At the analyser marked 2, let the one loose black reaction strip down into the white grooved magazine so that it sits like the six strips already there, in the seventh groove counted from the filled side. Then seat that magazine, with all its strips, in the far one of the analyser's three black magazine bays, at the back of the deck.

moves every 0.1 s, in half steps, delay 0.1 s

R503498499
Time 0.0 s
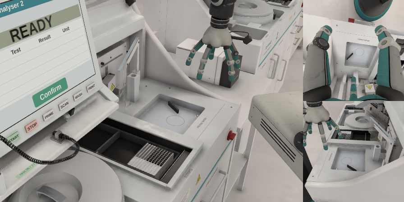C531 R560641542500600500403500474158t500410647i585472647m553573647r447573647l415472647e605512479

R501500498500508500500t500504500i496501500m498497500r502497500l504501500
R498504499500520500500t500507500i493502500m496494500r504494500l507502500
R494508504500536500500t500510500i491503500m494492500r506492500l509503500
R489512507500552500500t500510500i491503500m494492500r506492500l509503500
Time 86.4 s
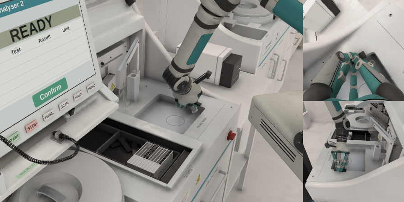C531 R549686561536570562465571439028t500488648i507497651m515523647r485522646l493497651e565552494

Rt500505497l507507496
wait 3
Ri493508496
hold
Rt500505497l507508496
hold
hold
Rt500504497
hold
hold
Rl506508496
hold
hold
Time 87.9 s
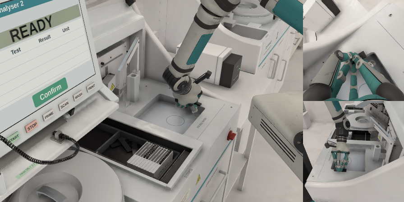C531 R549686561536570562465571439029t500487647i507497651m515523647r485522646l493497651e565552494

hold
R504496499i493509495l506508496
R503488497
R500484494492500506500
R500486489484500509500
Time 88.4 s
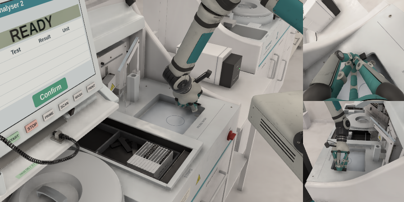C531 R549685561535571561464571439026t500489645i506503649m514522646r486522646l494503649e566551493

R499488485473500516500i495503497l504503498
R498490482463500521500
R495490483460500524500t500502499
R495492483460500524500
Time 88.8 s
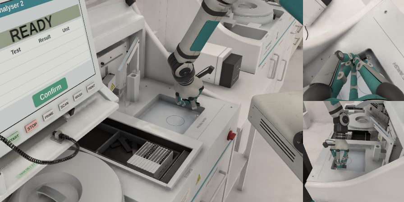C531 R548683558527585546458553427025t500490645i506503649m514522646r486522646l494503650e572543494

R495494485462500523500l504503497
R492494487465500521500i496503498
R484498479468500518500
R470502470475500517500t500502499i496503498
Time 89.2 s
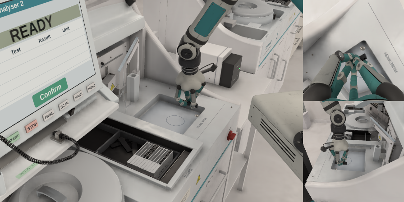C531 R546682554512597520451523416025t500490645i506503649m514522646r486522646l494503649e580539498

R457508466481500512500t500503499
R451512464484500509500i496503497l502503498
R456514467489500507500
R465510473492500506500
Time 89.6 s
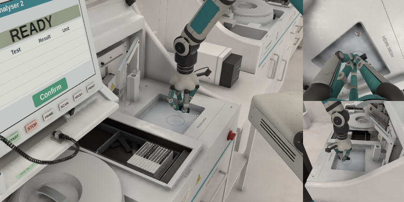C531 R536684547503600504450505414024t500491645i507503650m514522646r486522646l495503649e578541498

R481506483494500504500
R494500492l502502499
hold
Rt500503499
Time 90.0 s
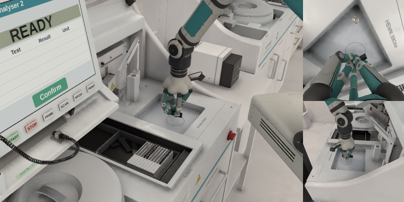C531 R531686543500600500450501414024t500491645i506503649m514522646r486522646l494503649e576543498

Ri497502497l502502497
hold
hold
Ri497502497
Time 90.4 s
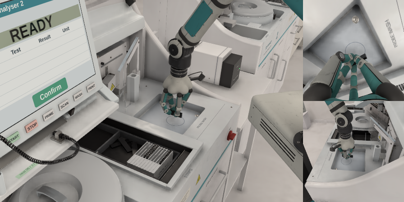C531 R531686543500600500450500414024t500491645i506503649m514522646r486522646l493503649e576543498

Rt500503499l503502498
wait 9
Rl503501498
Rt500503499
Ri496502498
hold
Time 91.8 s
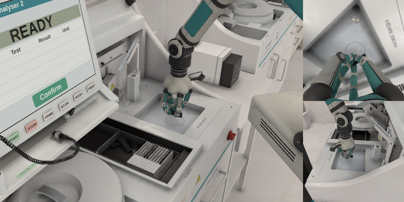C531 R531686543500600500450500414024t500492646i507503648m514522646r486522646l493503648e576543498

hold
hold
hold
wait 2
R503510499508500496500
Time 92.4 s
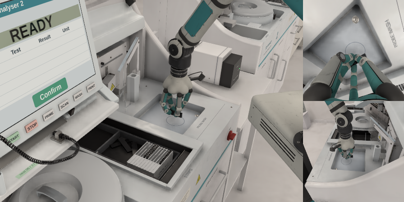C531 R531686543500600500450500414024t500492646i507503649m514522646r486522646l493503648e576543498

R503520497513500492500
R501522496516500491500
R501518498513500492500
R503514499508500496500
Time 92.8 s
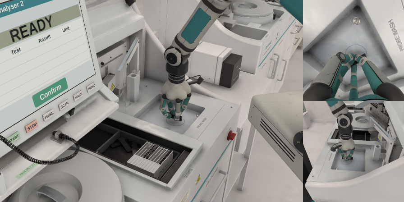C531 R531690543506599510450511414024t500492646i507503649m514522646r486521646l493503648e573545497

R503510499
hold
R503500499
hold
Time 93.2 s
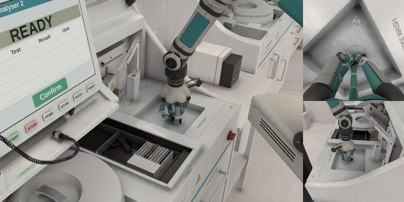C531 R531693543507599512450513414024t500492646i507503649m514522646r486521646l493503648e571547497

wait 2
Ri496503499l504503500
Rt500501499i499502499l501502500
Rt500495500i507499500m498495500r502495500l493499500
Rt500489500i516496499l482496500
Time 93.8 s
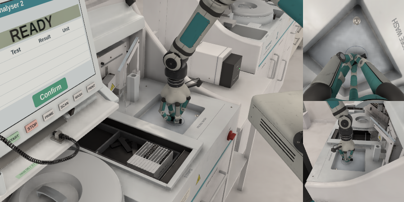C531 R531693543507599512450513414024t500491646i507503649m514522646r486522646l493503650e571547497

Rt500489500i518495498m498495500r502495500l479494499
Ri515495497m498495499r502495499l483494496
Ri509495497m498495499r502495499l491495495
Ri504496499r502496500l497496496
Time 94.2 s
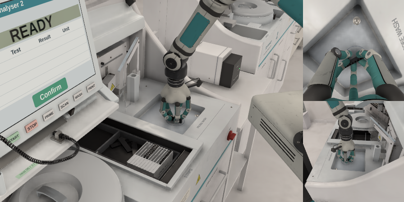C531 R531693543507599512450513414026t500480646i521497647m512518647r487518647l477497648e571547497

Ri501496499m499497500l501496498
Ri497499501m500499500r500499500l504499501
Ri496501501m500501500r500501500l504501502
Rl504502502
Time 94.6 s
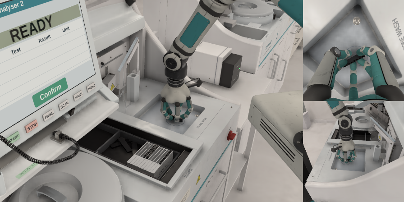C531 R531692543507599512450513414022t500479646i524493645m511515646r489515647l476492644e571547497

Rt500501500
Ri498501500r499501500
hold
Ri499500500l501500500
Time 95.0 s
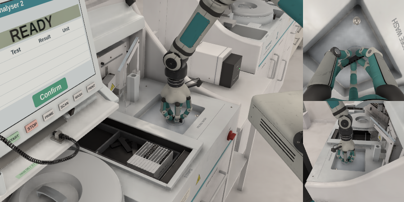C531 R531692543507599512450513414023t500480646i521494646m511516646r489516647l479494647e571547497

Ri499500500l501500500
Rl501500500
Rt500499500i500499500m501501500r500501500
Rt500495500i503498500m503504500r498503500l496499500
Rt500494500i505498500m504505500r497505500l495498500
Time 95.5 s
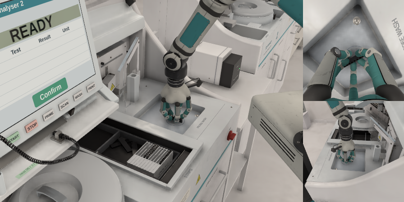C531 R531693543507599512450513414025t500480646i520494646m512517646r488517647l480494646e571547497

Rr497504500
hold
hold
hold
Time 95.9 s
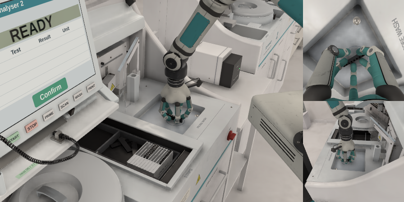C531 R531693543507599512450513414035t500474646i524492646m515521646r485521647l476492646e571547497

hold
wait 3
R503486499
R503468499
R503458497
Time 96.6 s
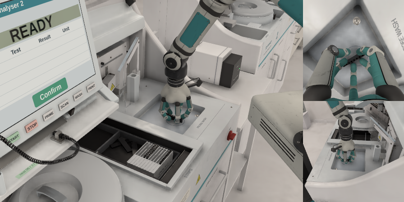C531 R531692543507599512450513414036t500474646i525492646m515521646r485521647l476492647e571546496

R503458499
R503470499
hold
hold
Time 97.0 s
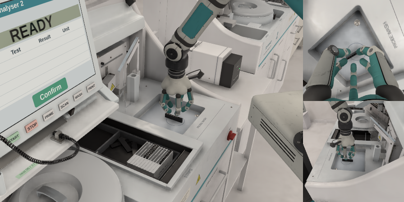C531 R531684543506599512450514414036t500474646i525492646m515521646r485521647l476492647e574541494

R500498500500502500500
R500496500499512502500t500501499i498501499m499499499r501498499l502501499
R497498501499524504500t500504498i494502497m496495497r504494497l506502497
R492498504496540505500t500499500i499500500m500499500r500499500l501500500
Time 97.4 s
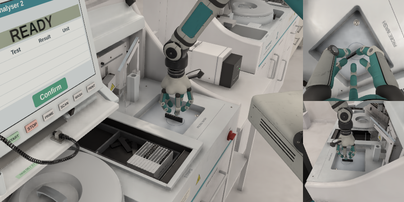C531 R531683543507599511447513416035t500474646i524492646m515521646r485521646l476492646e574541494

R489498507495556507500t500502500i496501499m498497499r502497499l504501499
R488498509495568509500t500505498i493502497m496494497r504494497l507502497
R487498508495574509500t500508497i489504495m493491495r507491495l511504495
R487498508495568509500t500498502i504499502m502503502r498503502l496499502
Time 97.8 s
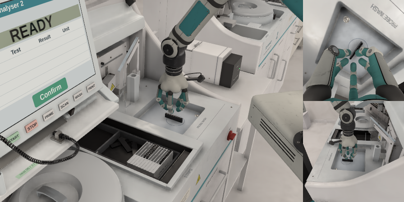C531 R528684544505600505417507444027t500477645i519493645m512517644r488516645l481493645e574543496

R490500505495556509500t500495503
R494498504496540505500
R497498501499526504500
R500498500499512502500
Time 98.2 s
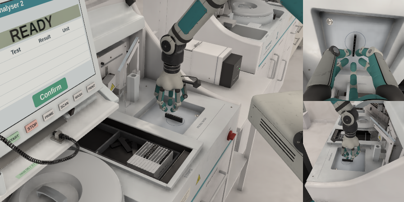C531 R525684546501600500401501485030t500476646i522493646m514519646r487518646l478493646e574545498

R503496499499504502500
hold
hold
R499512502
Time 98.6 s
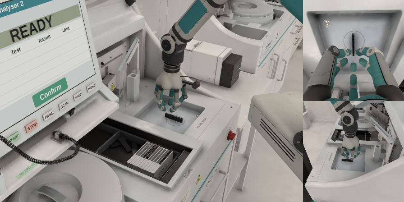C531 R525684546500600500400500491032t500475647i523493646m514520646r486519647l477493646e574545498

R497524503
R497528501
R500526500
R503522499
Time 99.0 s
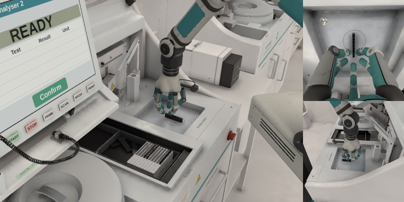C531 R524688546500600500400500491032t500475647i523493646m514520646r486519647l477493646e573549500

R503518499
R503510499
hold
hold
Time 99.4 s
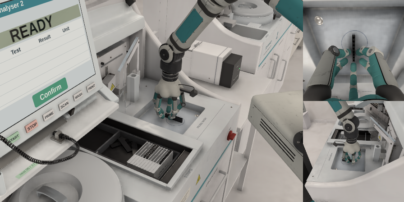C531 R524693547500600500400500491032t500475647i523493646m514520646r486519647l477493646e571552501

Rt500502500i499500500m499499500r501499500l501500500
Rt500505500i496501500m498496500r503496500l504501500
Rt500505500
Rt500505500i496502500m497496500r503496500l505502500
Rt500505500i495502500m497496500r503496500l505502500
Rt500505500m497496500r503496500l505502500
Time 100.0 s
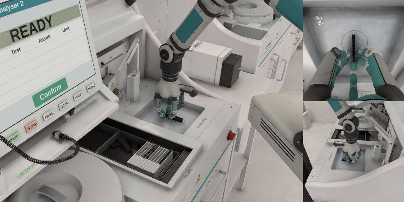C531 R524693547500600500400500491023t500481647i520494647m512516646r489516647l481494647e571552501

Rt500505500i495501500m497496500r503496500l505502500
Rt500500499i499500500m497496500r503495500l505502500
Rm497496500r501499500l505502500
Rt500499499i500499499m497496500r500500499l506502500
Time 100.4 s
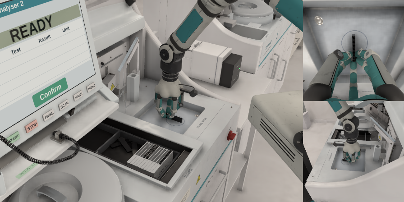C531 R524693547500600500400500491015t500484647i517495647m509512647r491513648l486496647e571552501

Rm497496500l506502500
Rm496495499l507502501
Rt500501499i497501498m498498498r502497498l506502500
Rt500505498i492502496m495494495r505493496l508503494
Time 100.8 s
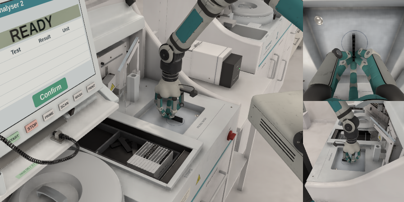C531 R524693547500600500400500491013t500483646i518495647m507509648r491512647l491497649e571552501

Rt500509496i487504494m492490492r508489493l513505489
Rt500509496i487503494m491489491r508489493l514506488
Rl514507489
Rt500505497i492500496m492492493r505494496l511507491
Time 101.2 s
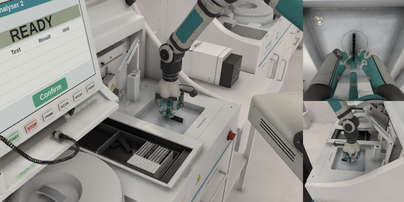C531 R524693547500600500400500491007t500486645i514497645m506507646r493509645l493496647e571552501

Rt500504498i494499497m494494495r504496497l509506493
hold
hold
R503476499i493499497m493493495
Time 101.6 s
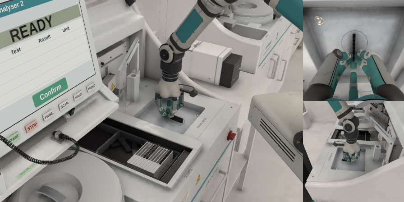C531 R524693547500600500400500491007t500485646i514497645m506507646r493509645l492496647e571552501

R503454499
R503444492500498500500
R503444484500492500500i493498497l510507493
R504456465500472500500
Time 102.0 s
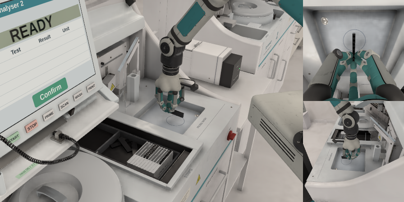C531 R524685546500600500401500490007t500485646i515496645m506507646r493509645l492496647e573546499

R502470446500450500500
R504480423500430500500
R506482405499418502500t500506497i492498497m492493494r504494497l511508492
R505488396499410504500i490499496m491492493r505493496l513508491
